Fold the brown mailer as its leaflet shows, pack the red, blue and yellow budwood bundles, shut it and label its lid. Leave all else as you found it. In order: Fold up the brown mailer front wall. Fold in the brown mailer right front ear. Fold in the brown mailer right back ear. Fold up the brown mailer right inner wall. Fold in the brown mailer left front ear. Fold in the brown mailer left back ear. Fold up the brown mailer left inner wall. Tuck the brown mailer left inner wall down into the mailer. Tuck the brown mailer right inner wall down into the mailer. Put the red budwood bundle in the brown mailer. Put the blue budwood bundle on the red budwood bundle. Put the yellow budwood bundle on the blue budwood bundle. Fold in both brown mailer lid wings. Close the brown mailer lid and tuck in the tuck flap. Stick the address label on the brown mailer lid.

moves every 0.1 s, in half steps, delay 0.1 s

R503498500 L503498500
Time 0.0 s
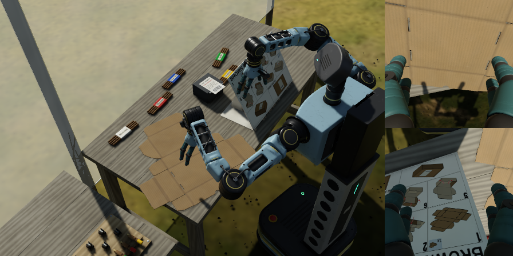C548 R550818593500600500422500437112t519434631i519566631m481566631r481434631e620776622 L486842521500600500578500563112t519566631i519434631m481434631r481566631e520808457

R503496500 L503494500
R503486500e498488499 L503484500e499486502
R503472500e498472499 L503470500e500470500
R503456500e498456499 L503456500e500456500
R504442501e498448499 L503442500e499448502
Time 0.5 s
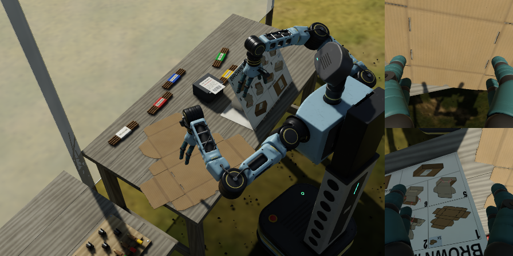C548 R550814593500600500422500437112t519434631i519566631m481566631r481434631e620772622 L486838521500600500578500563112t519566631i519434631m481434631r481566631e520804457

R503434500e498444496 L503434500e498442503
R503438500e498446496 L503438500e498444503
R503444500e498448496 L503444500e499448502
R504448498e498450499 L503446500e499450502
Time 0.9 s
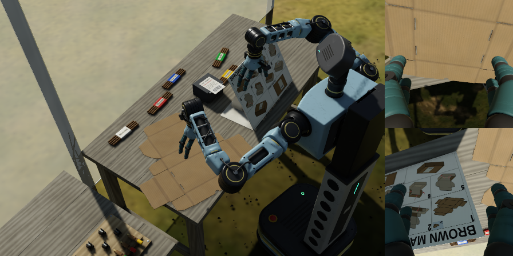C548 R550804593500600500422500437112t519434631i519566631m481566631r481434631e620762622 L486828521500600500578500563112t519566631i519434631m481434631r481566631e520795457

R504448498e498450499 L503446500e499448502
R503448500e498450499 L503448500e499448502
R504448501e498450499 L503448500e500448500
R504450501e498450499 L503450500e500448500
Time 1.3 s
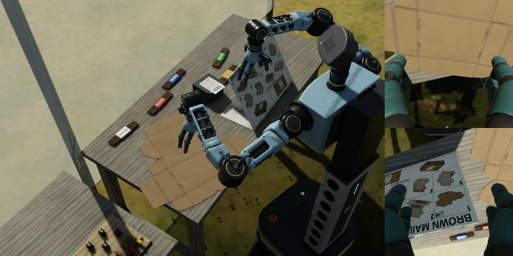C548 R550794593500600500422500437112t519434631i519566631m481566631r481434631e620753622 L486818521500600500578500563112t519566631i519434631m481434631r481566631e520786457

R503450500e498452499 L503450500e500448500
R503450500e498452499 L504448501e499450502
R503450500e498452499 L504448501e499450502
R503454500e497452500 L503452500e500450500
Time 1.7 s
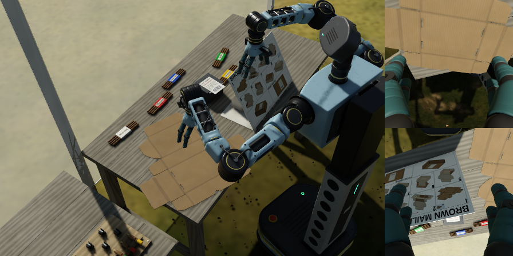C548 R550786593500600500422500437112t519434631i519566631m481566631r481434631e620744622 L486810521500600500578500563112t519566631i519434631m481434631r481566631e520777457

R503464500e499456502 L503462500e501452498
R504478498e499470502 Le501466498
hold
R504496501 L503496500
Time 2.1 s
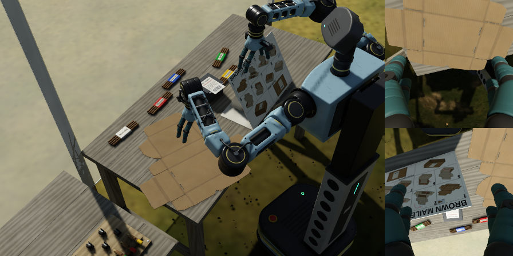C548 R550781593500600500422500437112t519434631i519566631m481566631r481434631e620738622 L486805521500600500578500563112t519566631i519434631m481434631r481566631e520771457

hold
hold
hold
B500501500
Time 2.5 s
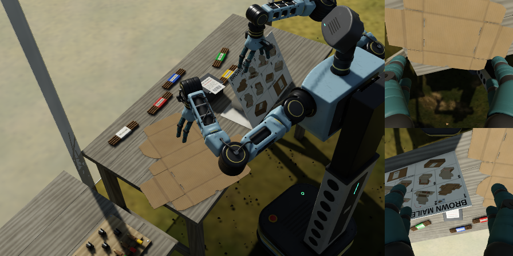C548 R550781593500600500422500437112t519434631i519566631m481566631r481434631e620738623 L486805521500600500578500563112t519566631i519434631m481434631r481566631e520771457

B499506503
B497514507
R499498494 B494522511
B492530515
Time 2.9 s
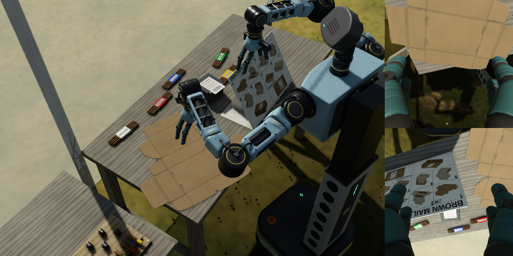C548 R546781588500600500424500435112t519434631i519566631m481566631r481434631e615738618 L483804515500600499576500565112t519566631i519434631m481434631r481566631e518771450

B490537519
B489544522
B487548525
B486552527
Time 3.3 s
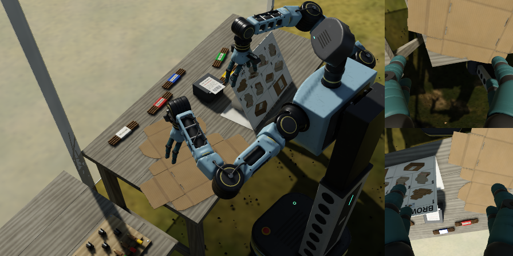C548 R530781566500600500428500430112t519434631i519566631m481566631r481434631e597738601 L473805489500600500572500570112t519566631i519434631m481434631r481566631e512771427

B485554528
B485555528
B486555528
B486554527
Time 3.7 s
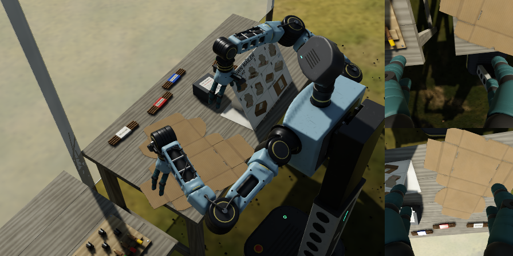C548 R511781533500600500435500424112t519434631i519566631m481566631r481434631e577738577 L461805451500600500565500576112t519566631i519434631m481434631r481566631e507771397

B487551526
B488546524
B489541521
B491535517
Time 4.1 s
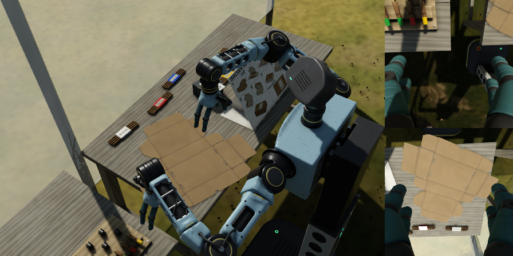C548 R499781508500600500441500419112t519434631i519566631m481566631r481434631e561738556 L455805422500600500559500581112t519566631i519434631m481434631r481566631e504771371

B493527514
B495519510
B497511506
hold
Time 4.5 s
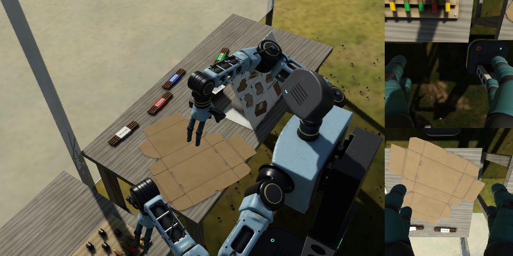C548 R495781498500600500443501418112t519434631i519566631m481566631r481434631e554738547 L453805412500600500557500582112t519566631i519434631m481434631r481566631e504771359

hold
B500500500
hold
L500504497
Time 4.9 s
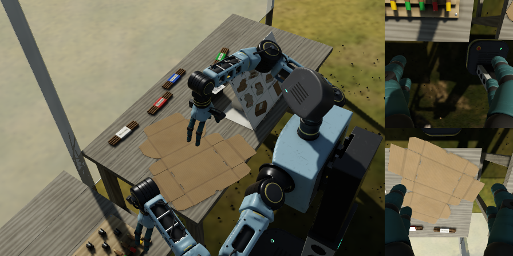C548 R495781499500600500443500418112t519434631i519566631m481566631r481434631e554738546 L453805413500600500557500582112t519566631i519434631m481434631r481566631e504771359

L498508499504498501500
L498512506506496502500e503510500
L497516513507494501500e498514503
L495522516509494502500e496518505
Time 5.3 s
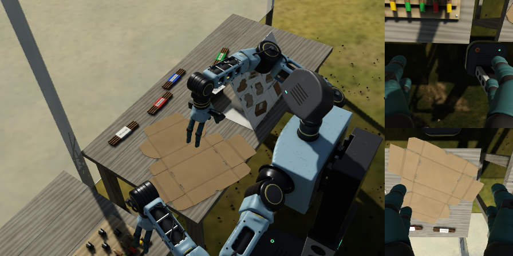C548 R495781498500600500443500418112t519434631i519566631m481566631r481434631e554738546 L452807413500600503556498583112t519566631i519434631m481434631r481566631e504772359

L491528521512494501500e495522506
L490534525513494503500e498528506
L489538534516494502500e495532509
L489540547518496504500e489534514
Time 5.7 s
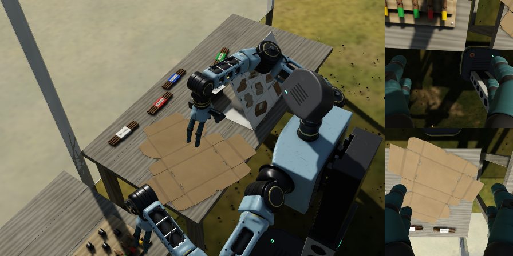C548 R495781498500600500443500418112t519434631i519566631m481566631r481434631e554738546 L450813417499599510552492585112t519566631i519434631m481434631r481566631e504777360

L487542559519496502500e486540517
L489542570520498503500e483540522
L489540583522500504500e479540527
L492538595521504506500e473536532
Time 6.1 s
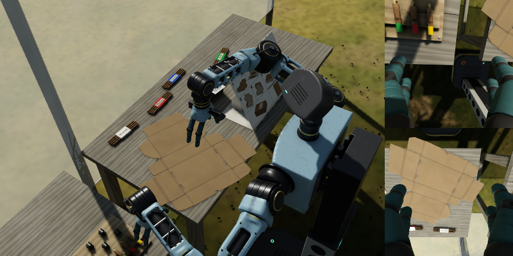C548 R495781498500600500443500418112t519434631i519566631m481566631r481434631e554738546 L447821431498597523551482584112t519566631i519434631m481434631r481566631e501783363

L493534606521508506500e468536538
L499528616519510508500e463532545
L501522622518514509500e459526549
L506514626517516511500e455512551
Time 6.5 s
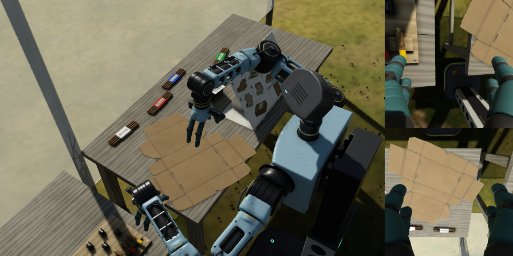C548 R495781498500600500443500418112t519434631i519566631m481566631r481434631e554738546 L447826448496595531556476579112t519566631i519434631m481434631r481566631e494788371

L507508625515516514500e454502553
L511502620512518517500e454492553
L512498611509518517500e455484551
L511496600505520519500e456472550
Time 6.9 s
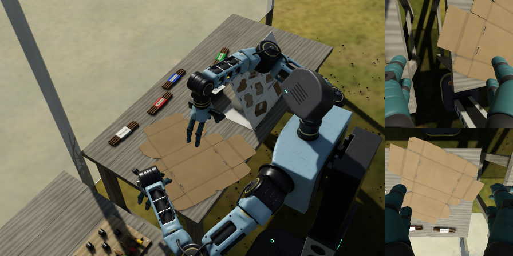C548 R495781498500600500443500418112t519434631i519566631m481566631r481434631e554738546 L448827469492592538566476571112t519566631i519434631m481434631r481566631e486788381

L510494589504518521500e460466548
L507492576501518521500e465462541
L504492564501516521500e469460539
L499492550498514522500e474458533
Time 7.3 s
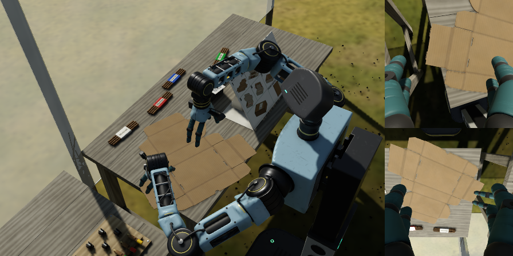C548 R495781498500600500443500418112t519434631i519566631m481566631r481434631e554738546 L449827485484590540577486562112t519566631i519434631m481434631r481566631e480782389

L498492539497512520500e479458527
L495492529496510518500e482458526
L492494519496508515500e487466520
L492494514497506513500e491470515
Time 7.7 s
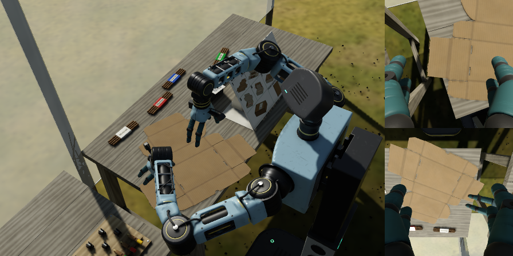C548 R495781498500600500443500418112t519434631i519566631m481566631r481434631e554738546 L447826490477589539581495558112t519566631i519434631m481434631r481566631e477774393

L494494508497504510500e493476512
L496496505498502509500e495484509
L499496502
hold
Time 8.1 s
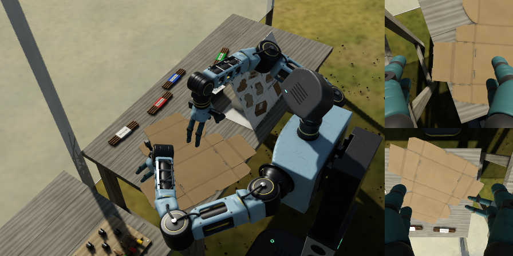C548 R495781498500600500443500418112t519434631i519566631m481566631r481434631e554738546 L446825490474588539582499557112t519566631i519434631m481434631r481566631e476771394

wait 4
L504496501
hold
hold
L504498501
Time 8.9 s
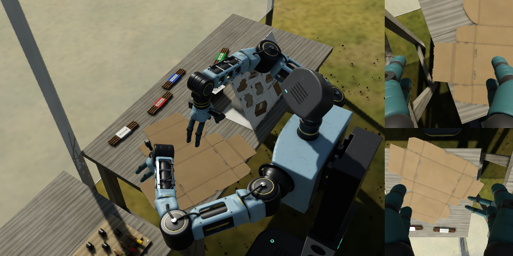C548 R495781498500600500443500418112t519434631i519566631m481566631r481434631e554738546 L446825490474588539582500557112t519566631i519434631m481434631r481566631e476771394

hold
hold
R514518524505504504500t500509500i500491500m500491500r500509500 L495506509t500490500i500510500m500510500r500490500
R524538547507508508500t500512500i500488500m500488500r500512500 L486512517t500488500i500512500m500512500r500488500
R530552566510510510500t500511500r500511500 L480516525500502503500t500489500i500512500m500512500r500488500
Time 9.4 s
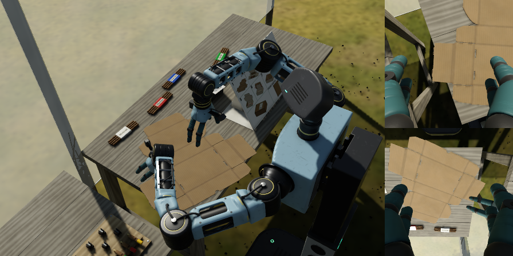C548 R497785503497600503441501420098t519443631i519557632m481557632r481443632e556739549 L444826492474588539582499557097t519556631i519443632m481443632r481557632e476771396

R533556571510510510500t500511499i500490499m500490499r500510499 L479516527t500489500i500511500m500511500r500489500
R533556571511512509500t500511500i500489500m500489500r500511500 L479518527502502501500t500489500i500511500m500511500r500489500
R533556569511512509500t500511500i500489500m500489500r500511500 L479518524502502501500t500489500i500511500m500511500r500489500
R532556566511512509500t500512500i500488500m500488500r500512500e543512546 L479518524502502501500t500489500i500511500m500511500r500489500
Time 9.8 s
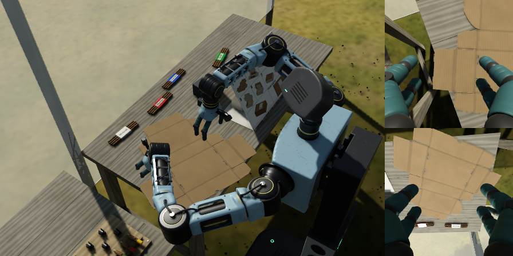C548 R502795516492599510435502424074t519456631i519546631m481546631r481454631e563742560 L440830497474588540583500556073t519544631i519455631m481455631r481545631e474773400

R533556569511510511500t500512500i500489500m500489500r500511500 L479516524503502502500t500489500i500511500m500511500r500489500e494504528
R533556569511510511500t500512500i500489500m500489500r500511500 L480516525t500489500i500511500m500511500r500489500
R533556569510512510500t500512500i500488500m500488500r500512500 L480516525502502501500t500489500i500511500m500511500r500489500
R533556569511512509500t500512500i500488500m500488500r500512500 L480518525502502501500t500495500i500510500m500510500r500490500
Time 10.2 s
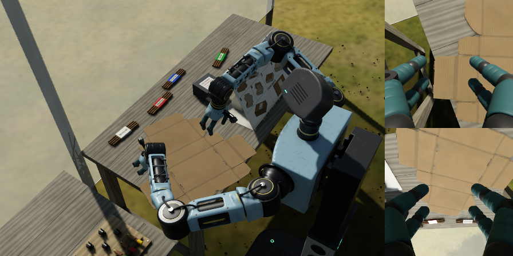C548 R507805528486598517430502429047t519470631i519533631m481533631r481467631e571744568 L436833501474587541584500554048t519531632i519467632m481467632r481533632e473774405

R531556567511512509500t500511500i500488500m500488500r500512500 L479520524t500496500i500505500m500505500r500495500
R533556569511512509500t500506500i500489500m500489500r500511500 L479520524503502502500t500497499i500503499m500503499r500497499
R533556569511512511500t500504500i500494500m500494500r500506500 L480520522t500491498i500510497m500510497r500490497
R533556569511512511500i500498499m500498499r500502499 L483522522502502504500t500499500i500502500m500502500r500498500
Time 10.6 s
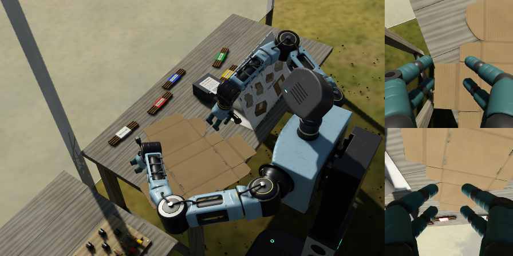C548 R512814538483596523426503433028t519479631i519523631m481523631r481477631e580749574 L433836505474587542584499554039t519527631i519472631m481472631r481528631e473776410

R531556567511510511500t500506499i500493498m500493498r500507498e544520524 L483522522
R531556567511510509500t500501500i500498500m500498500r500502500 L484524521503502502500i500497501m500497501r500503501
R531556567511512509500 L484528521
R531556567513512510500 L486530517503502502500
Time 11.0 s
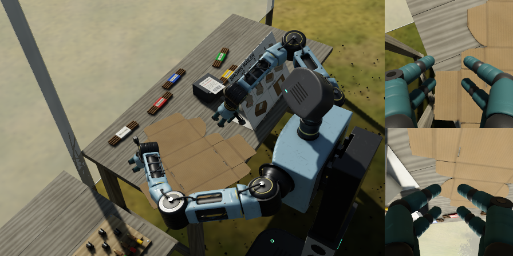C548 R517824550479593531421502438022t519481631i519520631m481520631r481480631e588753578 L429841509473586543585500553039t519528631i519473631m481473631r481527631e473779415

R531556567511512511500 L488530516
R530558566511510511500t500499500 L490532513503500502500
R528560565511510511500 L493534512503500502500
R525564562511510509500 L493536509503500502500
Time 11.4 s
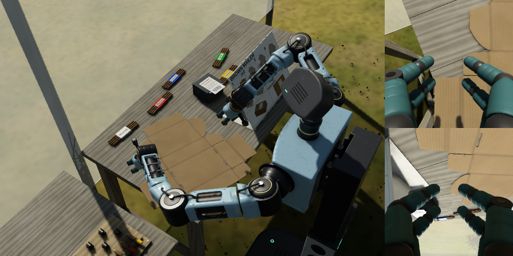C548 R522834563475589538417501444025t519480631i519520631m481520631r481480631e596758581 L427847512473585545585500552039t519528631i519472631m481472631r481528631e474782419

R520570556511508509500e518532506 L495536509503500502500
R510576546509506507500e500528503 L495536506503500502500
R503582535509504507500e487538500 L497536508503500502500
R495586529508502506500 L497538508503500502500
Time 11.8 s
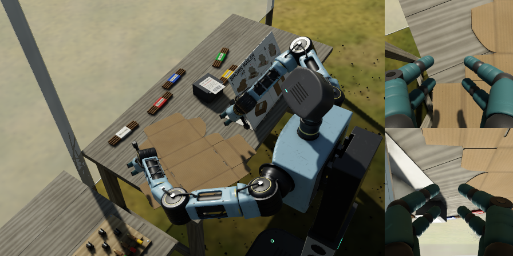C548 R524849572472585545415500448025t519480631i519520631m481520631r481480631e597764582 L426854514472584547585500552039t519528631i519472631m481472631r481528631e475785422

R493584522508500506500e479558494 L495536506503500502500
R495560514e486548495 L498524506
R498530503503500502500
R500508500
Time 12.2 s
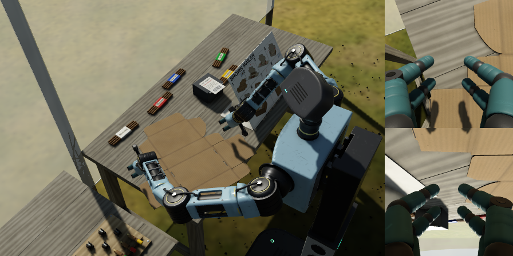C548 R523858575471583548415500448025t519480631i519520631m481520631r481480631e595772581 L425858515471583548585500552039t519528631i519472631m481472631r481528631e476788425

hold
hold
R501498498
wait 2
R502496497
L502498497
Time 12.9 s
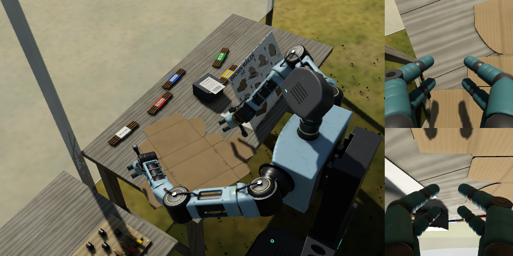C548 R523858575471583548415500448025t519480631i519520631m481520631r481480631e595772581 L425858515471583548585500552039t519528631i519472631m481472631r481528631e476788425

hold
hold
hold
R501522498 L503520500
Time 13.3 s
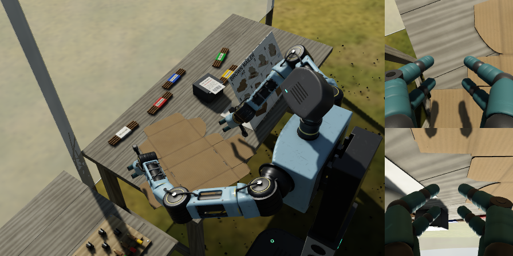C548 R523858575471583548415500448025t519480631i519520631m481520631r481480631e595772581 L425858515471583548585500552039t519528631i519472631m481472631r481528631e476788424

R502542497 L503542500
R504552495 L504552498e510520523
R504548495 L502548497
R504540495 L504538495
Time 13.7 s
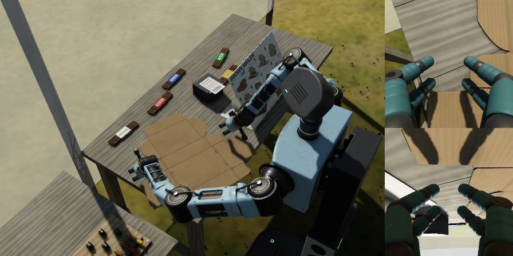C548 R523867574471583548415500448025t519480631i519520631m481520631r481480631e592776580 L425867515471583548585500552039t519528631i519472631m481472631r481528631e477791427

R504530495 L505530494
R505518496 L507518491
R505506496498498499500 L513506487498498499500
R509504495495494496500 L521504476497494498500
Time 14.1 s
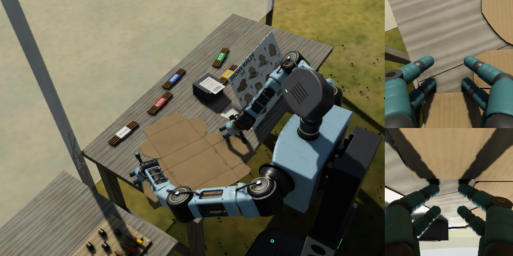C548 R523869574471583547415500447024t518480631i519520631m481520631r481480631e592778580 L426870513471583547585500553039t519528631i519472631m481472631r481528631e478793427

R513504493494492495500 L529504467494492495500
R516506489492490494500 L538504454491488495500
R519506489491488493500 L546504444491486493500r500501500
R519506489489484491500e526500505 L554504438489484491500
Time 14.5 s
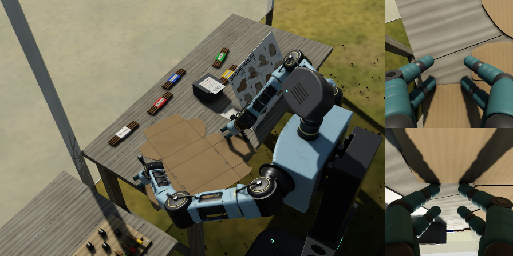C548 R525870572470586541418500442024t518480631i519520631m481520631r481480631e594777580 L432870506470586541581500559039t519528631i519472631m481472631r481527631e476791420

R519506492487482490500e531500506 L558504436487484490500
R519506492486480489500i500499500e524496506 L563506435486482489500e498486453
R516506492487480487500 L564506434487482487500r500501501e499488456
R515506491487480487500 L566506435485480486500r500502501
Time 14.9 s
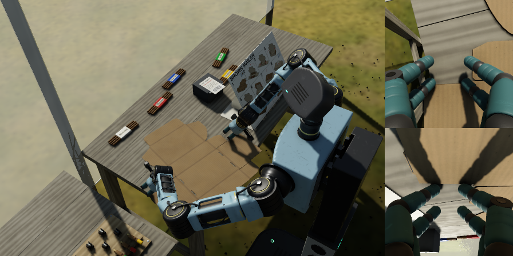C548 R528870571472591531426500433023t518481631i519520631m481520631r481480631e599776581 L443870495472590532575500567039t519528631i519472631m481472631r481527631e476789410

R515506491487482487500 L566504435485480486500
R514506488490482487500 L566506435485482486500
R514506488490482487500t501498501e504498501 L565506436487482487500r500502501
R513506487490482487500i500501501e507504501 L561504441489484489500
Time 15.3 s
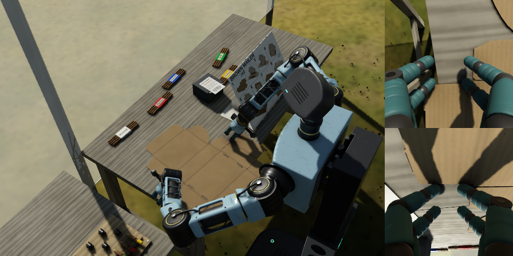C548 R529870569476594522433500426022t518481631i519519631m481520631r481480631e600774582 L453870484476594523567499575039t519528631i519472631m481472631r481528631e477788403

R511504489490484490500e506508499 L557504446489484489500
R510506490492486491500 L551504454489486491500
R507506491493488492500 L542504462491488493500
R507506491495492494500 L532504472494492495500
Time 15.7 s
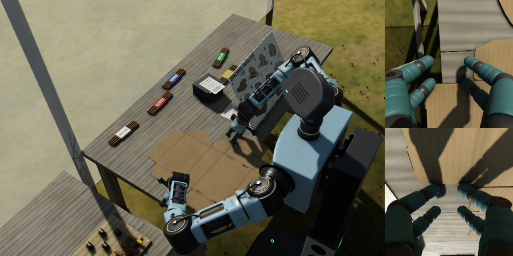C548 R531871567479597516439500420023t518480631i519519631m481520631r481480631e601774582 L461871476479596516560500580039t519528631i519472631m481472631r481529631e478787398

R506506492496494495500t501498500i500502500 L523504480495496496500
L515504487497498498500
R505504496
Ri500503501
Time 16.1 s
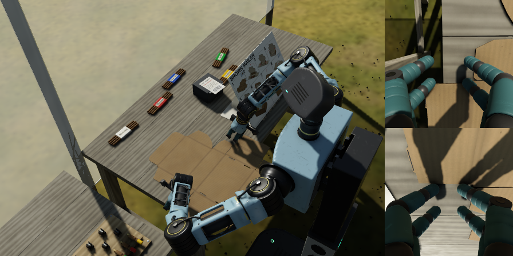C548 R531871567481597515441500419024t519479631i519519631m481520631r481480631e600774582 L464871474481597515559499581039t519528631i519472631m481472631r481529631e478787396

R504502498 L502502497
R499490502 L497490500
R494474505t500499501 L495472504
R489448507t500500501 L491448508r500499500e493476499
R491436505t499501500i500499500 L492436507
